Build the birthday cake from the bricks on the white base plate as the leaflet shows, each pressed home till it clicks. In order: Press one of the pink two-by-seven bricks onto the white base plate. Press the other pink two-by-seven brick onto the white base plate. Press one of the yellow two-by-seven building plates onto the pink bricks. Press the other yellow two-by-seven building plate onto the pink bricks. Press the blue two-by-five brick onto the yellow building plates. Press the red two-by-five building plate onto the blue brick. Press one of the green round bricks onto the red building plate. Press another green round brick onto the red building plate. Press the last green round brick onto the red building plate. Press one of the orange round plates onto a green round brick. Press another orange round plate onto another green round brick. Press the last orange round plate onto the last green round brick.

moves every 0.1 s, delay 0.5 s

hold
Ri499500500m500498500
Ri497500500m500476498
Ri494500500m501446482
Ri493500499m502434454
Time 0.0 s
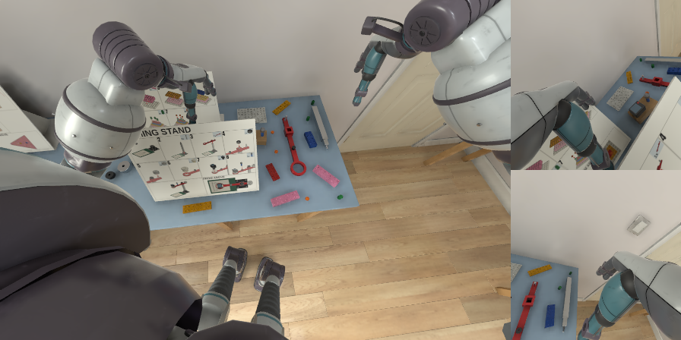C566 R581586359500600500531500595119t521486652i530630654m506630655e648575258 L459605355500600499469499405119t521514652i530370654m506370654e373615278

Rm502453449
Rm502480464
hold
Rm500498492
Ri499499500m500500494
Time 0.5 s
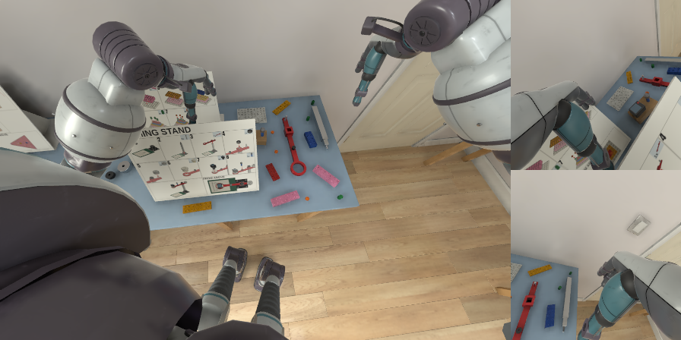C566 R581586359500600500531500595094t521486652i524628654m507574634e648575258 L459605355500600499469499405119t521514652i530370654m506370654e373615278

R503505496500503500500t500503501i499496500 L500494500
R506512489501506500500t500507501i500493500 L500485500
R511521481501511500500t500510501i500494499 L500478500e495486518
R516528475501515500500t500511501i500493499 L500475499e486475521
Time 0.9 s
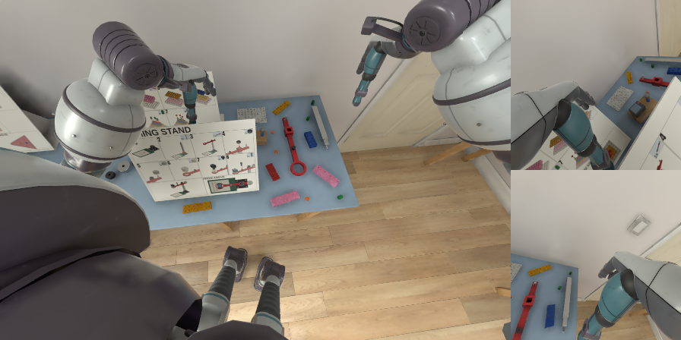C566 R581586359500600500531500595083t521486652i522625654m508554597e648575258 L459605355500600499469499405119t521514652i530370654m506370654e373615278

R518533471501517500500t500510500i500493499 L500473499e480466522
R518535469501518500500t500510500i500491500 L500473500e479463522
R518535469501519500500t500511500i500490496 L498474500e479461518
R519536469501519500500t500509498i501490490 L495475501e478461513
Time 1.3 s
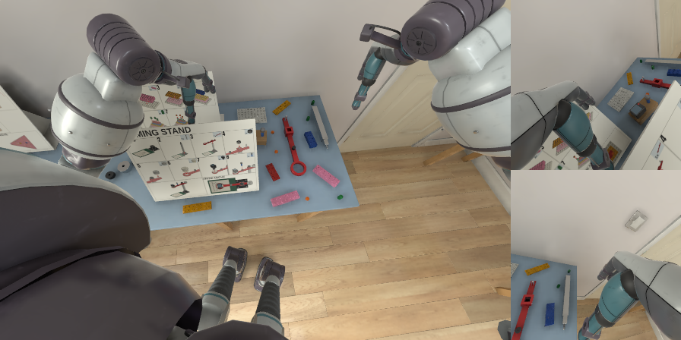C566 R583590355500600501539499592071t522494653i521616655m508554593e650578253 L459600355500600499469499405119t521514652i530370654m506370654e373613282

R519535469501518500500t500510492i502490485 L489478502e480468504
R518535469501518500500t502510486i503491485 L482485503e484481494
R518535469500519500500t502510482i502491491 L477492504
R518535469501519500500t502507487i502491496 L475496506
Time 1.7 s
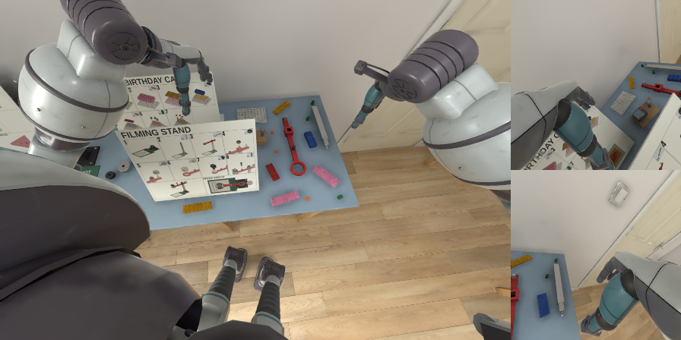C566 R591604343499600503561498579052t522507653i521604654m508554593e652583240 L459589355499600499469499405119t521514652i530370654m506370654e364597291

R518535469501519501500t500507493i501494499 L474500506
R519536469501519501500t500508499i501495500e500506472 L474501505
R519536469500519501500t500509500i500495500e500504474 L474500505
R519536469500518500500t500507500i500496500 L474500506
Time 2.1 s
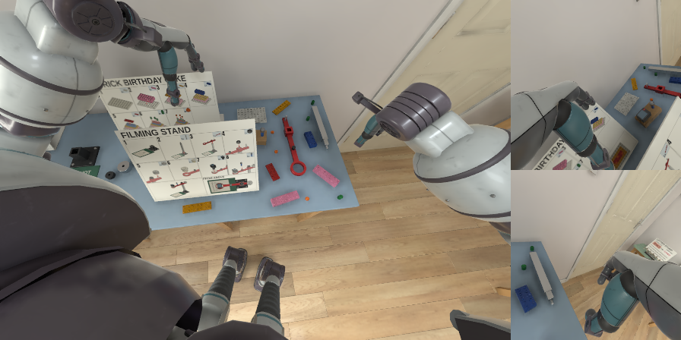C566 R598619330499600505580498560031t524521640i525591636m508554593e654588227 L453582356500600500469500405119t521514652i530370654m506370654e357588289

R518534470501518500500t500502500 L474501506
R517533471501517501500t500501500 L474501505
R515528475501515501500t500501500 L476500505
R512522481500512501500t500499500i500498500 L479500504
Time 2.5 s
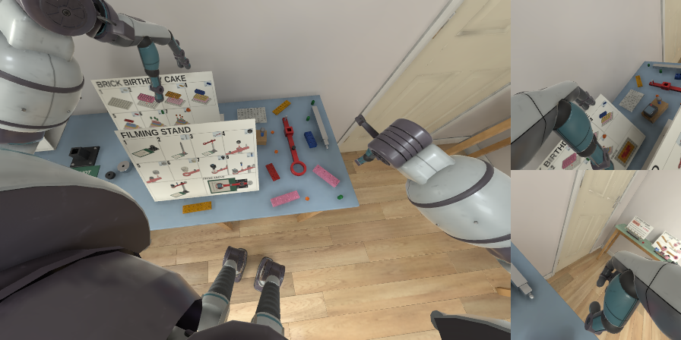C566 R606634317499600507593499535018t524530634i526583635m508554593e654591214 L442582358500600499469500405119t521514652i530370654m506370654e354590281

R507514488500508500500t501503499i501495499m500500498 L486500503
R503506495t500500499i500499500m500500501 L493501502
Rt500502500i500502500m500500501
hold
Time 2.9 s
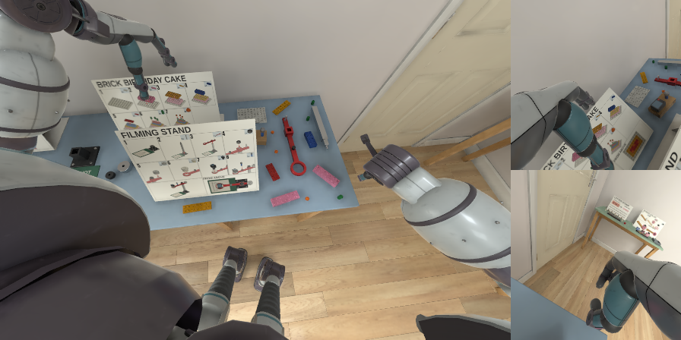C566 R614647306499600509599500512013t524534634i526581635m508554593e653593203 L431582361500600499469500405119t521514652i530370654m506370654e354594274

hold
B499499502
B496495509
B492490519
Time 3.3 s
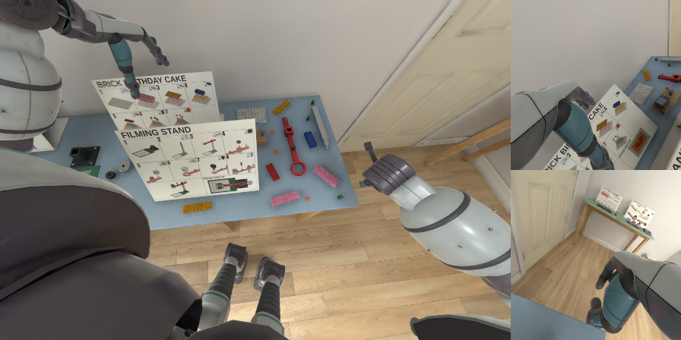C566 R616651302499600510600500505011t524535633i526579635m508554593e653593201 L427582361500600499469499405119t521514652i530370654m506370654e353594272

B488484529
B484479537
B481475545
B478471552
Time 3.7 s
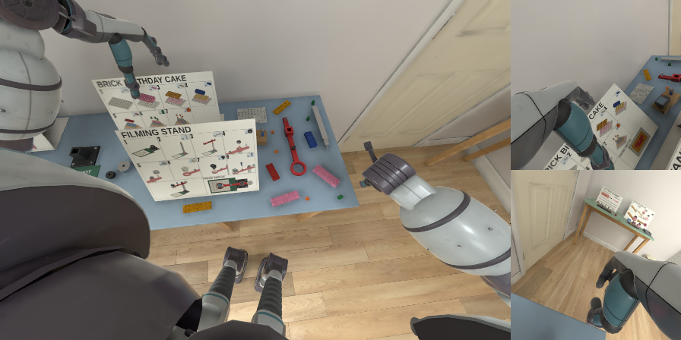C566 R616651302500600509600500505011t524536633i526581635m508554593e653593201 L427582361500600499469499405119t521514652i530370654m506370654e354594272

B476467558
B474464563
B473462568
B472460570
